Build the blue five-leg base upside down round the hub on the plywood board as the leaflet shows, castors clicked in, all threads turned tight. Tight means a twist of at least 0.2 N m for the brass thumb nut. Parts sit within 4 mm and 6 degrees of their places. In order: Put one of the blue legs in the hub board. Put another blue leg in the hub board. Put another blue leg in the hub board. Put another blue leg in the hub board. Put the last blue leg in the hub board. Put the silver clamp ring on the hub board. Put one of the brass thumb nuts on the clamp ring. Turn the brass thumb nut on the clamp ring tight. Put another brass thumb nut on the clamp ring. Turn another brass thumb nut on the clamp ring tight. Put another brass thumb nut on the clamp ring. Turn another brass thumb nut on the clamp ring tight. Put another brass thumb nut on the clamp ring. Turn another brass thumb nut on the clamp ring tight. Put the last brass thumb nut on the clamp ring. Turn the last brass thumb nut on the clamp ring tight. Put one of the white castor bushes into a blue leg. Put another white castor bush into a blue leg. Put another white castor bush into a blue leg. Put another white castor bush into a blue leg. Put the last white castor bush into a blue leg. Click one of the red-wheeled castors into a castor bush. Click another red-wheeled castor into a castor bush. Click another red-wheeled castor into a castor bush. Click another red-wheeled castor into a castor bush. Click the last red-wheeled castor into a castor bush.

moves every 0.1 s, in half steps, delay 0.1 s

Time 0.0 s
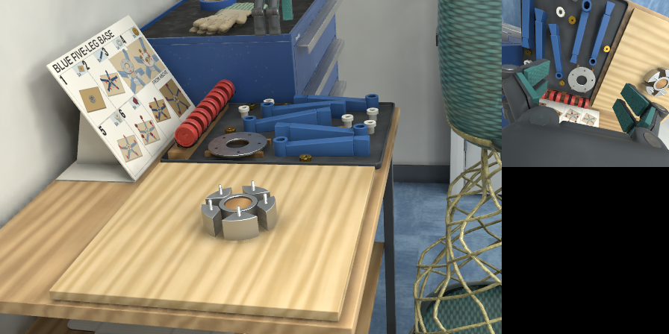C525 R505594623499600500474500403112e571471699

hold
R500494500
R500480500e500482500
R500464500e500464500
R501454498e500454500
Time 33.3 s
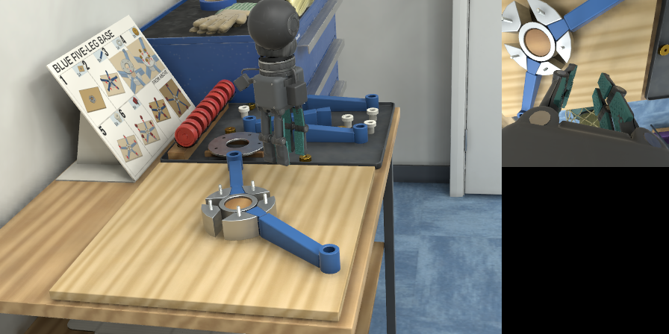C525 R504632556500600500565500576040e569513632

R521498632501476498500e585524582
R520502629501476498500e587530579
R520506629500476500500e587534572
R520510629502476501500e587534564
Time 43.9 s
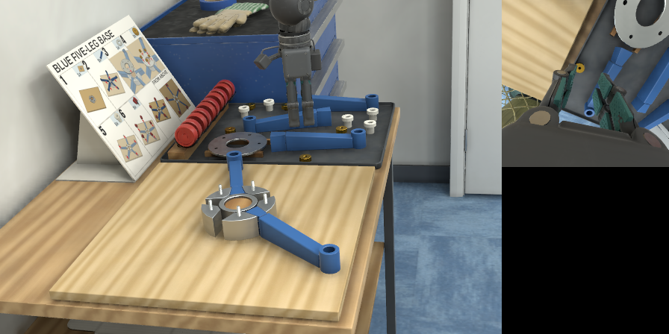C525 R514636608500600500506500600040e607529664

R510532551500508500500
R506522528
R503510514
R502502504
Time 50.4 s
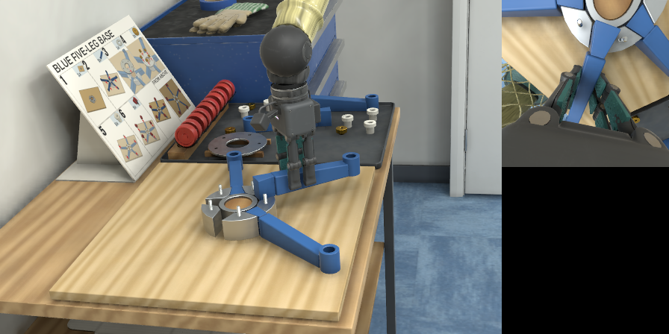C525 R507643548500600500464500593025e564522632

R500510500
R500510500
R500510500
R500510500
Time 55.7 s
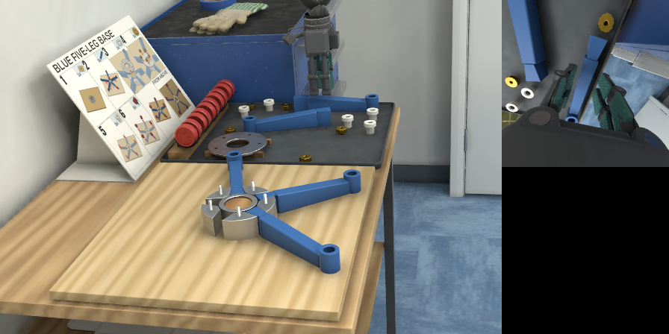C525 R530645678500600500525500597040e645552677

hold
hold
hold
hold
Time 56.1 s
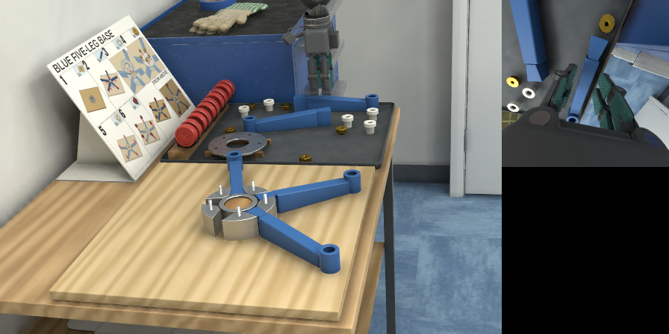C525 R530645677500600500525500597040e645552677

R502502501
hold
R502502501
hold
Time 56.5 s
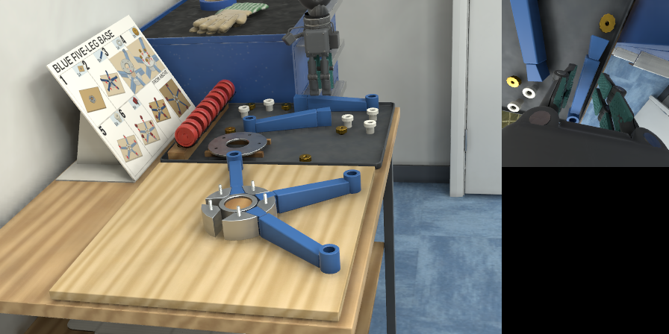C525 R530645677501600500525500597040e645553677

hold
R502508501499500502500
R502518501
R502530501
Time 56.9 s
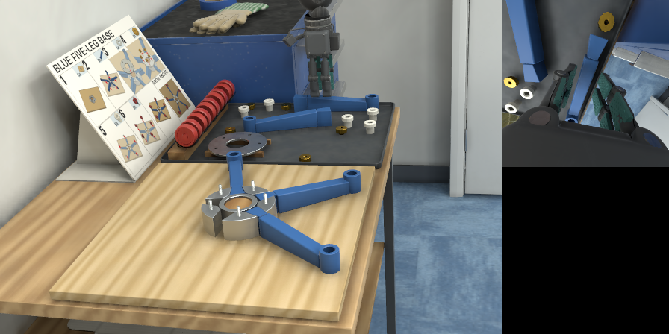C525 R531647678500600500525500597040e645553677

R501536498
R501534498
R499522497
R499510497
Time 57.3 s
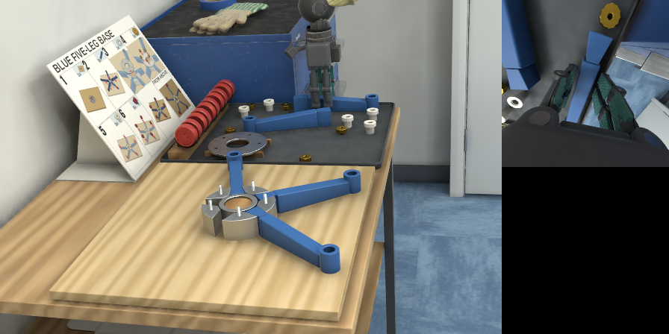C525 R531655678500600500525500597040e643553677

hold
hold
hold
hold
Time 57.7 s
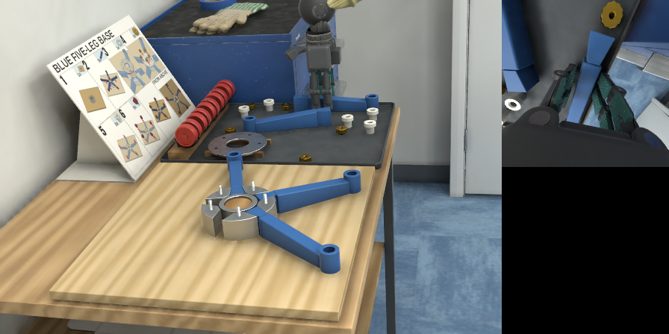C525 R531655678500600500525500597040e642553677

R499498497
hold
R500498500
hold
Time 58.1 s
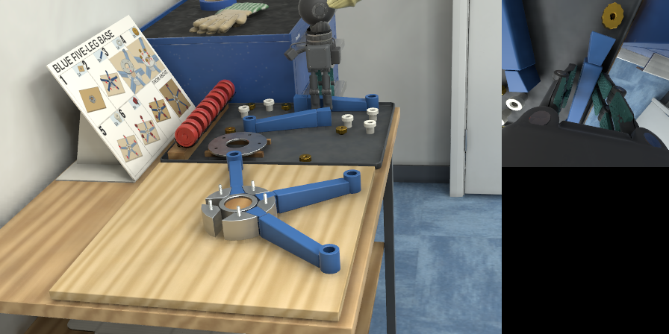C525 R530655678500600500525500597040e642553677

hold
R501498498500500500460
hold
hold
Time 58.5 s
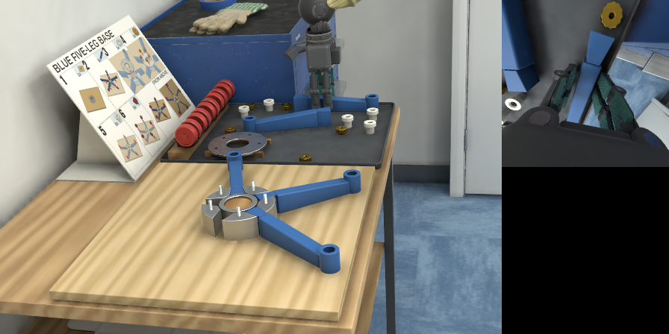C525 R531655678500600499525501597035e642553677

hold
R499494497
R498476496
R495454490
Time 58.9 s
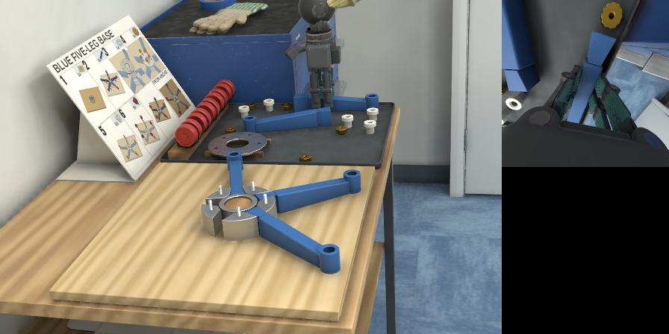C525 R530654678500600500525500597025e642553677

R487442464500502500500
R476440433500504500500
R464446404501512498500
R456454382501522498500e439454485
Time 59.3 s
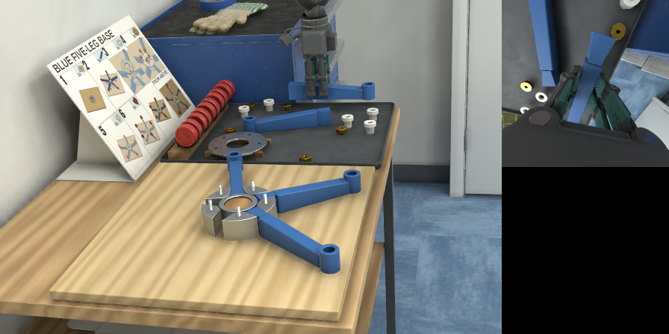C525 R527643669499600500527501596025e642550677

R454462374501534498500e434454482
R453466371500544500500e429452477
R452470370500548500500e424450471
R451476372498550499500e418450465
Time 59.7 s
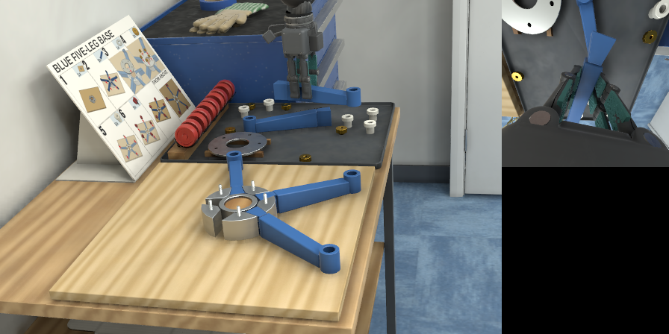C525 R517635643500600501553500585025e627537672

R450480374497550501500e416456461
R451482379497550501500e416460457
R453486383499550502500e415462451
R454488389497550501500e411460442
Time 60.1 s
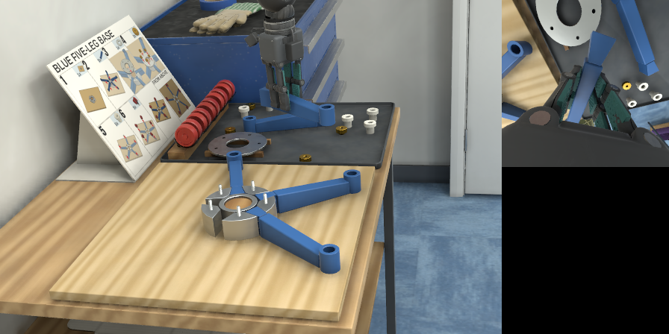C525 R505630615500600501580499560025e607526663

R452490385497550501500e410460433
R449486375499552502500e409462426
R452486370500550500500e408464421
R452488373500550500500e411468416
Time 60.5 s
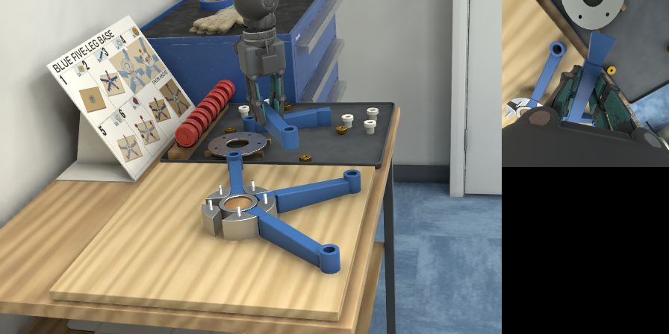C525 R495628589500600501596500526025e587516649

R452494377499550502500e414472411
R450498376499550502500e418478406
R449496375499550502500
R450498374499550502500
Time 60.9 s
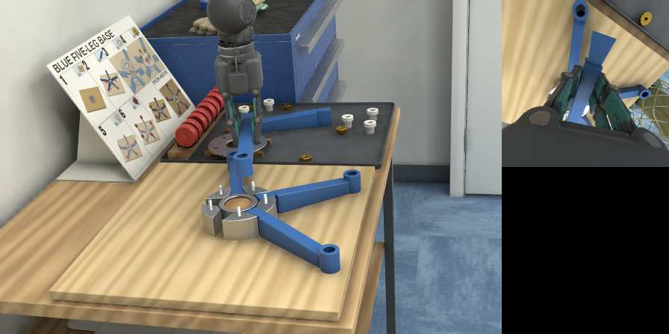C525 R484627563500600501599500489025e568510629

R451504375499550502500e428492393
R450510376499548502500e432502394
R449516378497540501500e435510393
R453522380497530501500e440520396
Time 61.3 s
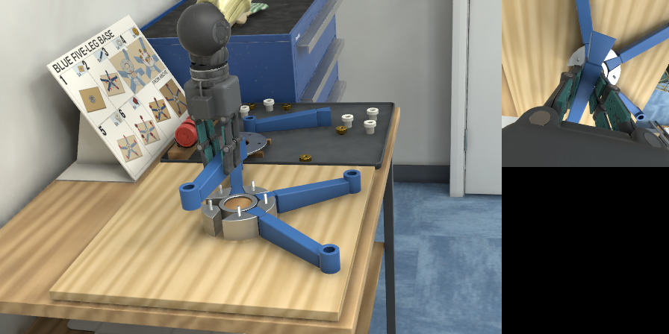C525 R474629536500600501589500455025e552507605

R460532399499518502500e448528410
R468542423e458534431
R481538455499502502500e471530460
R491532480
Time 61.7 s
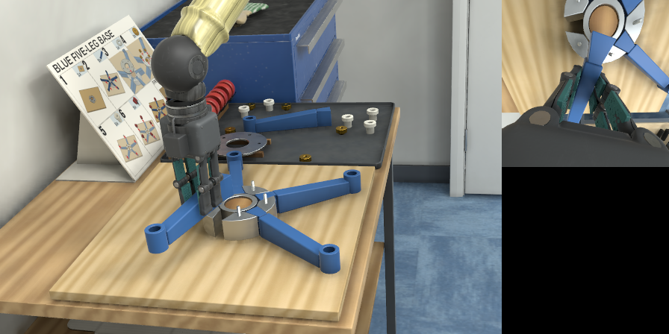C525 R466636516501600500584500445025e540513586

R496516495
hold
R499498502
hold
hold
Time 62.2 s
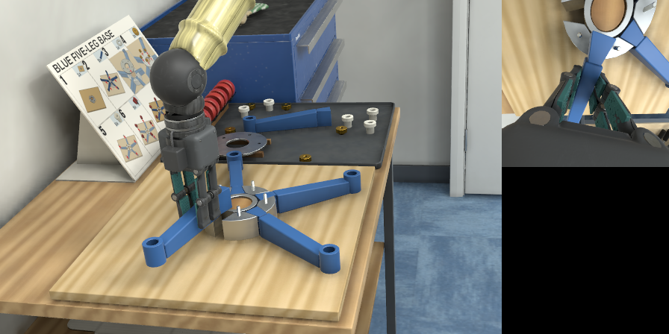C525 R465639514500600500584500445025e538516583

hold
hold
R501500503
hold
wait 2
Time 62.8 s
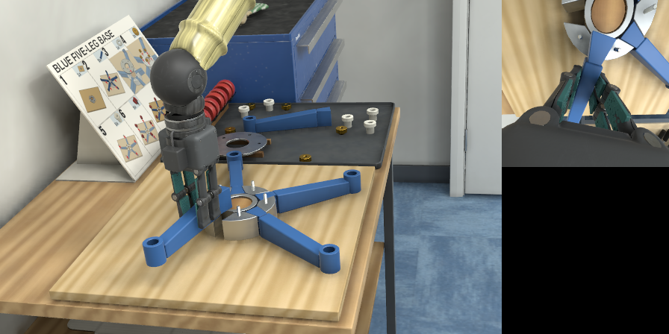C525 R465640515500600500584500445025e538516584

hold
R500500496
R500502493499502502500
R499504494
R501506498
R500510500
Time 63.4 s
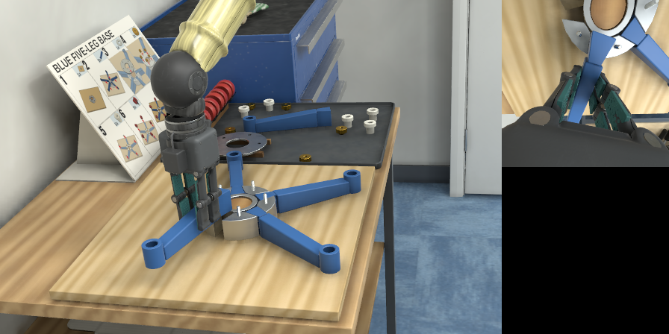C525 R465640514500600500583500444025e537516583

R500510500
R500508500
R500508500
R500510500
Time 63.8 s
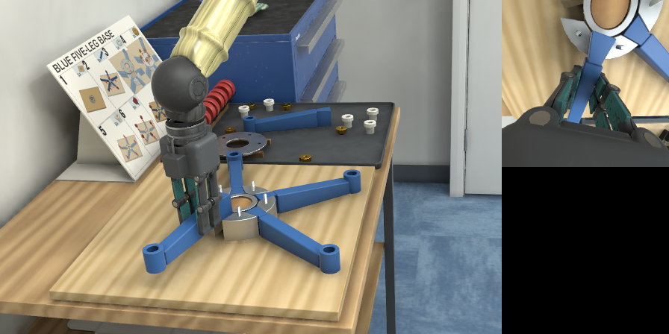C525 R465643514500600500583500444025e537517582

R500510500
R500510500
R500510500
R500510500
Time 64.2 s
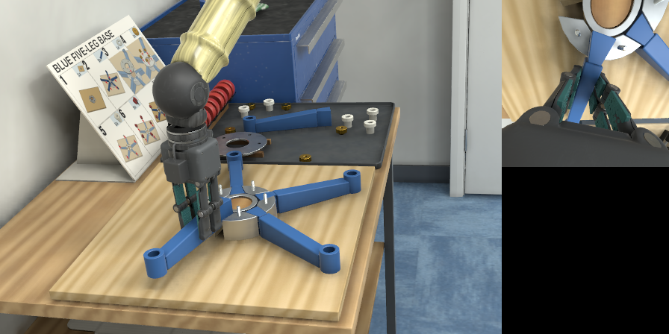C525 R465645514500600500583500444025e536518582

R500508500
R500508500
R500508500
R498510499
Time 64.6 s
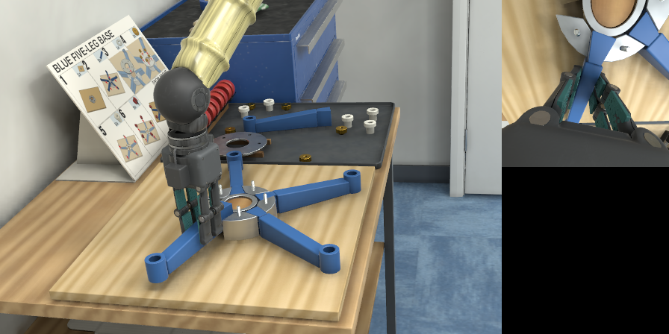C525 R465647514500600500583500444025e535520582

R498510499
R500510500
R500508500
R500508500500498500500e496512502
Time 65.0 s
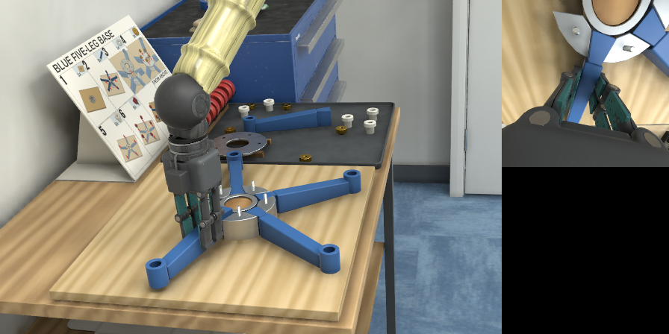C525 R465650514500600500583500444025e535521581

R500508500
R500506500
hold
hold
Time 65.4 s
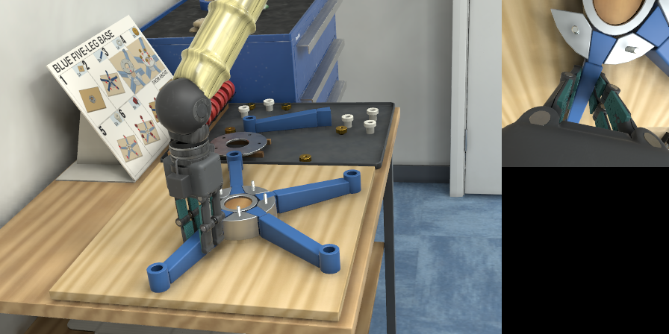C525 R465651514500600500583500444025e534522581

R500502500500500500515
hold
hold
hold
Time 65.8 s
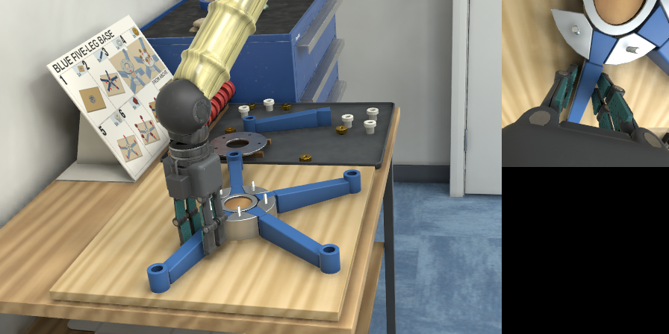C525 R465652514500600500583500444040e534522581

R501496498
R500478500
R501456503
R507438519
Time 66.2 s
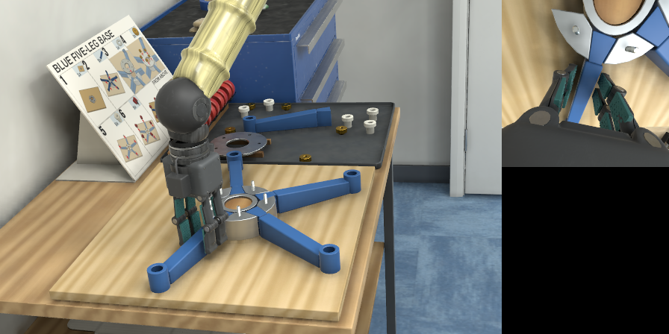C525 R465650514500600500583500445040e535521581

R514430542e534456547
R525436573500504500500e545456571
R534448597500510500500e553456581
R537462611500518500500e558460581
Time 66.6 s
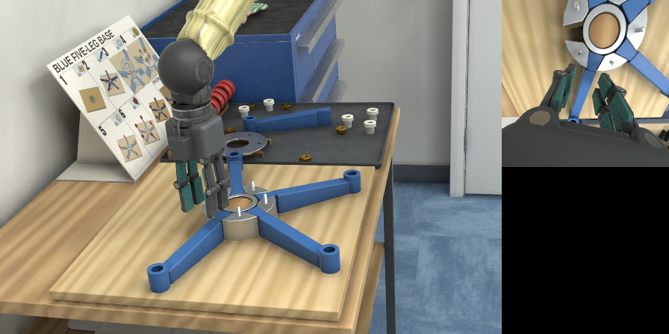C525 R468636523499600500583501444040e542512590

R539472614499524497500e559466580
R541482615499528497500e558474577
R540488617501530498500e560478573
R540494620501530498500e560482571
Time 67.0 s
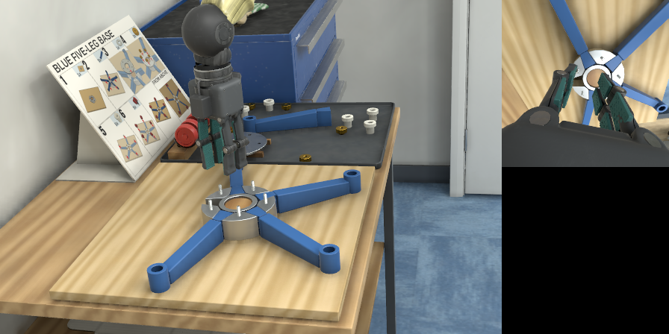C525 R477630547499600499572500431040e555504608

R541496618501528498500e561486569
R540500617501528498500e561490564
R540504617501530498500e560494562
R540506617501530498500e561496560
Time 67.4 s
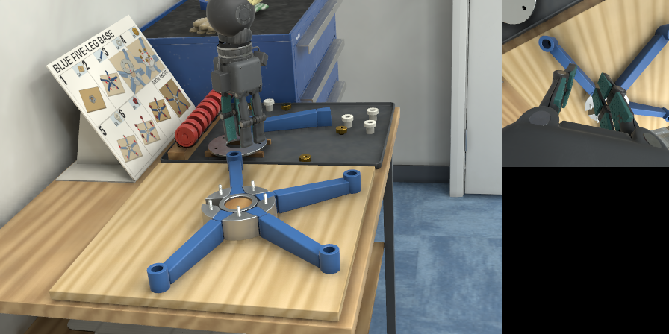C525 R486629573499600499556500417040e569501623

R541508618503528499500e561500557
R540510617503528499500e562504556
R541510615501528498500e560508555
R541514615501528498500e558510551
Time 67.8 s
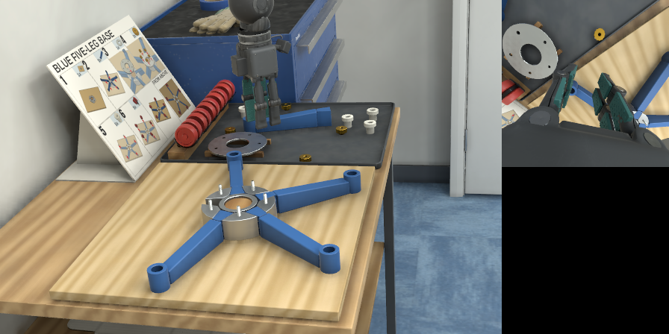C525 R494631598499600500536500407040e583501636

R540516617503530499500e558510546
R541518615503530499500e555514544
R539518614503528499500e554516541
R537524613501524498500e551520539
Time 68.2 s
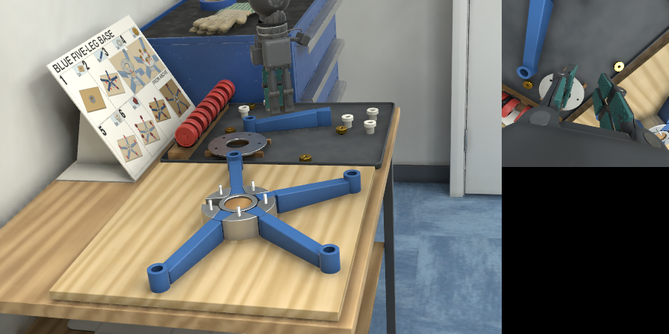C525 R503634623500600500515500401040e596504647

R538528609500520500500e546528539
R533530594502512501500e538528533
R527532574503506499500e524526525
R515528547
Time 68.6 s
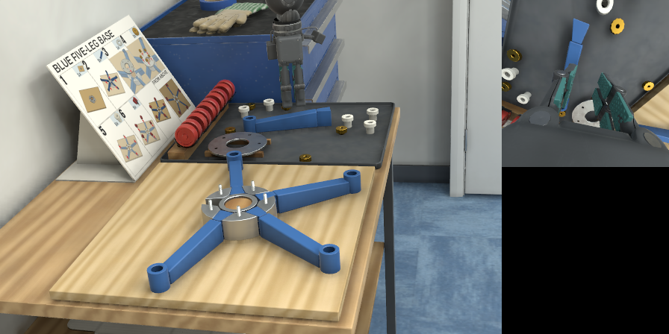C525 R512640647499600499501499400040e607510656

R507524523
R502514508
R503504502
R501498498
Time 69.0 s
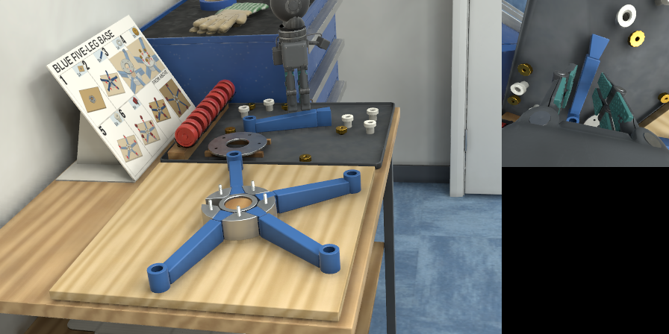C525 R514646654500600500500500400040e608514658

hold
hold
hold
hold
